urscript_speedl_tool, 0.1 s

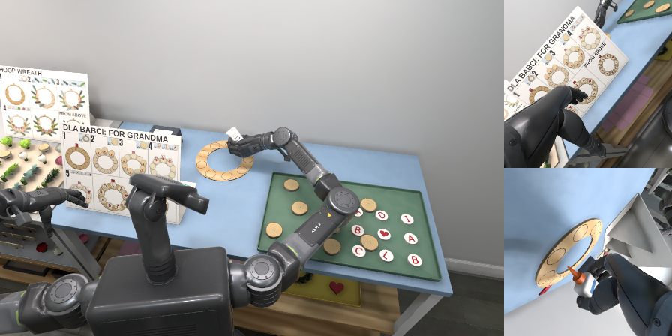R -61 798 935, -51 25 82, -74 35 -57, 38, tips 16 19 124, 21 71 125, 4 71 125, -13 71 122, -28 68 109. L -538 734 531, 3 100 3, -52 4 -86, 96, tips 15 12 123, 21 -106 124, 4 -106 125, -13 -107 122, -28 -104 102. Base. Camera 880, -1 71 70, 100 1 0

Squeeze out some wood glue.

speedl(in_tool([0.053, 0.028, 0.020, 0.00, 0.00, 0.00]), a=5) # right
rq_move(195) # right
set_thumb([0.000, 0.000, 0.000]) # right
set_index([0.000, 0.000, 0.000]) # right
set_middle([0.000, 0.000, 0.000]) # right
set_ring([0.000, 0.000, 0.000]) # right
set_little([0.000, 0.000, 0.000]) # right
speedl(in_tool([0.000, 0.000, 0.000, 0.00, 0.00, 0.00]), a=5) # left
rq_move(0) # left
set_thumb([0.000, 0.000, 0.000]) # left
set_index([0.000, 0.000, 0.000]) # left
set_middle([0.000, 0.000, 0.000]) # left
set_ring([0.000, 0.000, 0.000]) # left
set_little([0.000, 0.000, 0.000]) # left
set_base([0.000, 0.000, 0.00])
